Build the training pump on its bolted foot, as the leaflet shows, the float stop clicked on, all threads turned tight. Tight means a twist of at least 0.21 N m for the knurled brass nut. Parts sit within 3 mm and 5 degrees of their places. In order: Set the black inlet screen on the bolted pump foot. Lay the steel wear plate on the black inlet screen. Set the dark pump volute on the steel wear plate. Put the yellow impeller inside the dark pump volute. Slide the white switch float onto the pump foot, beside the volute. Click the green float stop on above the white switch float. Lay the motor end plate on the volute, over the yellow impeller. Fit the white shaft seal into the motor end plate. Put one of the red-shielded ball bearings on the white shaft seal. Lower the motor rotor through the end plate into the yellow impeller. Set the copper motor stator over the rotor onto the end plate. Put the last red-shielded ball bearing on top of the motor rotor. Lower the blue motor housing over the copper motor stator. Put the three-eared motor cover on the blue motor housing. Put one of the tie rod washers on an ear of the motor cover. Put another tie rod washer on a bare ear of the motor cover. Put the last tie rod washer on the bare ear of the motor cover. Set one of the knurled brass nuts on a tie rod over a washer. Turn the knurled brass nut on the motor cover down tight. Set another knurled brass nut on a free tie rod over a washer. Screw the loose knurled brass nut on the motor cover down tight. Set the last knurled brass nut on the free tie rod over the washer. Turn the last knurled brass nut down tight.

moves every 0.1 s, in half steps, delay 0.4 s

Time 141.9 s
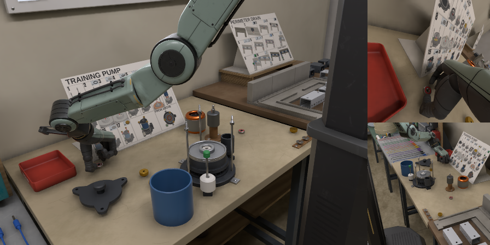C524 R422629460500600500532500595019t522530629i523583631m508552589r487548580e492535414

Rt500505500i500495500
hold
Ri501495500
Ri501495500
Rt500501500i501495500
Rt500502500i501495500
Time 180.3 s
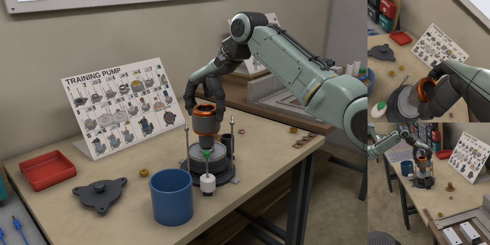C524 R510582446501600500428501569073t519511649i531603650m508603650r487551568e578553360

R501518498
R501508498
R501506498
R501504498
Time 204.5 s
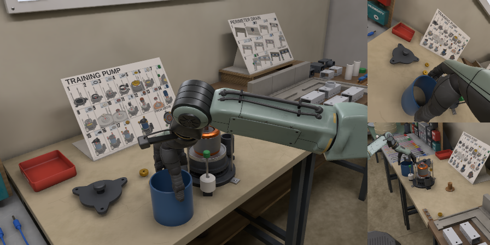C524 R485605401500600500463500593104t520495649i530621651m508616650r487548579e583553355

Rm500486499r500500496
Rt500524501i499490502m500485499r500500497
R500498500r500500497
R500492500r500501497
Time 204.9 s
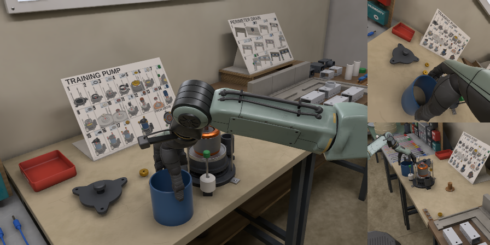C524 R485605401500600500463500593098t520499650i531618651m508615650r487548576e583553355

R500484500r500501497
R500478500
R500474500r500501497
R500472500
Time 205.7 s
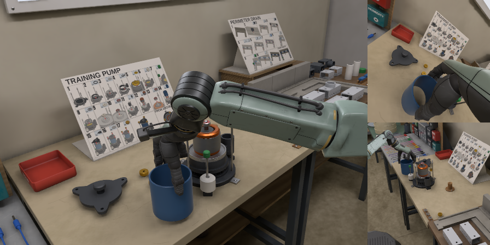C524 R485600401500600500463500593098t520499650i530617652m508615650r487550569e583553355

hold
R502476501
R502454504500498500500
R507430510500494500500
R514412515500490500500
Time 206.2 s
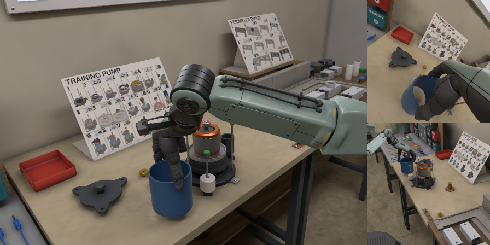C524 R485598401500600500463500593098t520499650i530617652m508615650r487552568e583553355

R519404521500484500500
R524402528501480498500
R528404533501480498500
R531408538501480498500
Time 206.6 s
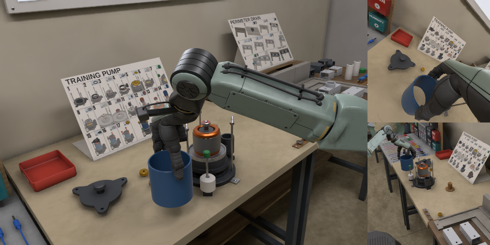C524 R486587402500600500460500592098t520499650i530617652m508615650r487552568e582553355

R534412545500478497500
R536418552498480499500
R536436566500482500500
R537458577500486500500
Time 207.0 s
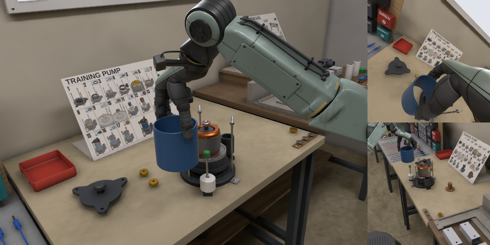C524 R491566409500600500448500585097t520499650i530617652m508615650r487552568e578553357

R539476589498488499500
R538490593501490498500
R536498586503492500500
R532506571503492500500
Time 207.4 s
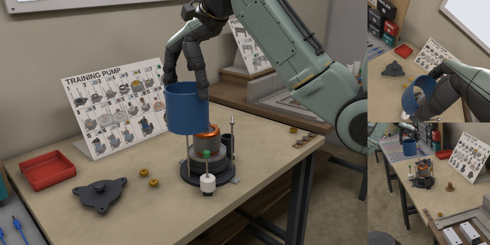C524 R499550421500600500435500576097t520499650i530617652m508615650r487552568e570552364

R523524547
R511544523500498500500
R502560507
R500568500
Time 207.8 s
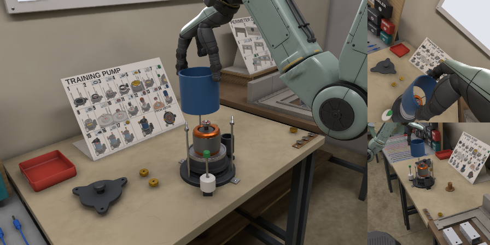C524 R507549441500600499429501571097t520499650i530617652m508615650r487552568e568551374

R501572498
R501572498
R500570497
R500566497
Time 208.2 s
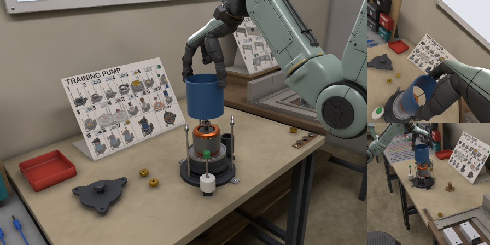C524 R510560446500600499428501569097t520499650i530617652m508615650r487552568e572552369

R500550497
R501530498
R501514498
R501506498
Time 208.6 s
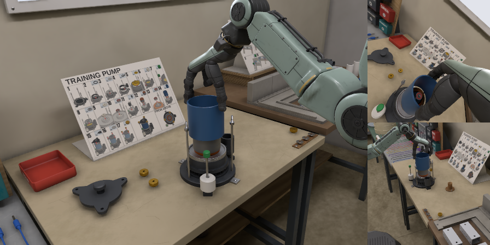C524 R510576446501600499428501569097t520499650i530617652m508615650r487552568e577553362

R498504499
hold
R500498500
hold
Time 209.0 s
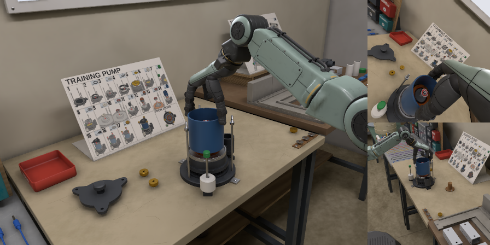C524 R510583446500600499428501569097t520499650i530617652m508615650r487552568e578553360

hold
R501504498
R501510498
R500512500
R500510500t499524501i499492502m501485500
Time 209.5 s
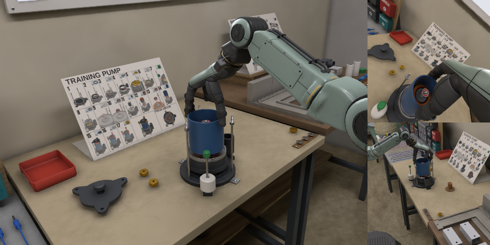C524 R510583446500600499428501569097t520499650i530617652m508615650r487552568e578553360

R501508498
R501506498
hold
hold
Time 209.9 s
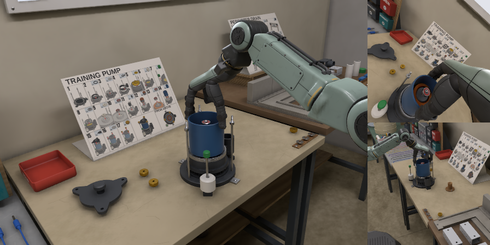C524 R510586446500600499428501569097t520499650i530617652m508615650r487552568e578553359

R500502500
R500504500t500512501i499496501m500492500
Rt500501500i500501500m500500501
Rt500499500m500501500
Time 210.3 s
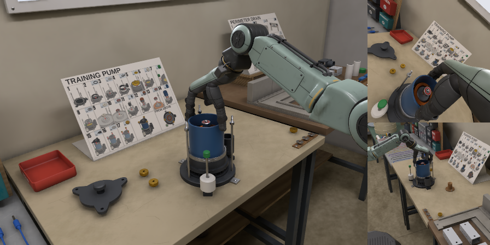C524 R510587446500600500428500569098t519499650i530618651m508615650r487552568e579553358

hold
Rt500500501i500501500m500501500
Rt500500501m500501500
Rt500496500m500506500r500500501
Rt501492498i500503499m500509500r500498505
Rt501492498i500505499r500499506
Rr500499506
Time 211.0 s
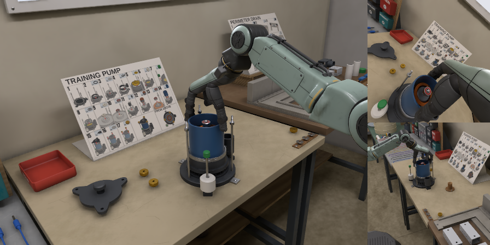C524 R510587446500600500428500569103t519496650i531620651m508617650r487552568e579553358

Rt500498499r500499506
Rr500498505
Rr500498504
Rr500499502
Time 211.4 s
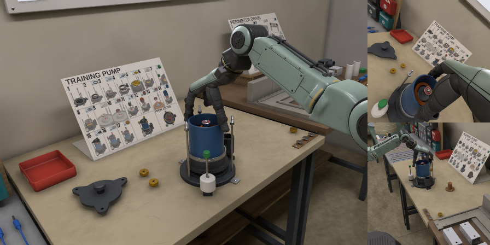C524 R510587445500600499428501569115t520488648i531624650m508626650r487551573e579553358

hold
hold
hold
hold
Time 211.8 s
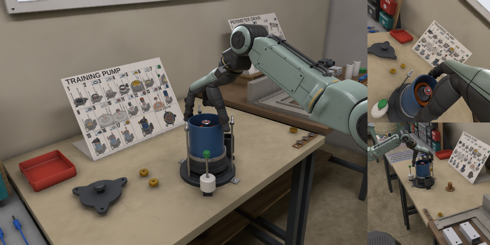C524 R510587446500600499428501569115t520487647i531624650m508626650r487548580e579553358

R500492500
R500478500
R500460500
R500442500
R492440497t500509501i500497500m500496499
R479450492t500513501i500493500m500493499
R456468482498504499500t500514501i500492500m500490500
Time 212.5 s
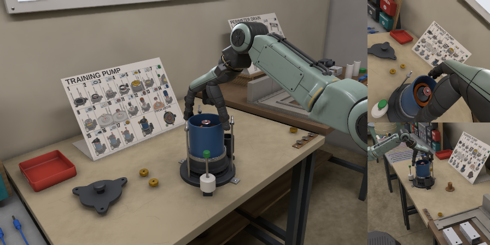C524 R510584445500600499428501569115t520487647i531624650m508626650r487548580e578553359

R433484473498506499500t500511500i500493498m500490500
R419502465498508499500t500511500i500493499m500489500
R411514462500508500500t500511500i500491500m500490500
R410524463500508500500t500511500i500490500m500490500
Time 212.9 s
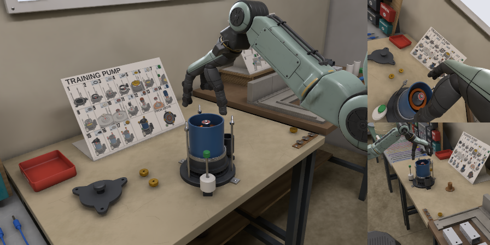C524 R507572444500600500428500570102t520497648i530617651m508620649r487548580e574553364

R412532467499508502500t500511500i500489500m500489500
R415542470500510503500t500511500i500490500m500489500
R417550471500510503500t500508500i500490500m500489500
R420554470502508501500t500501500i500494500m500490500
